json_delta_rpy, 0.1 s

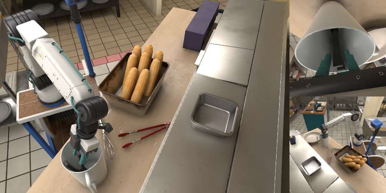R 859 93 194, 15 -42 -89, 94 34 0, 37. Camera 1248 208 912, -61 23 -76, 36 93 -1

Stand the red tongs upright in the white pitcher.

{"arm": {"position": {"x": -2.3, "y": 7.1, "z": 12.3}, "rotation": {"roll": 0.4, "pitch": 0.1, "yaw": -0.2}}}
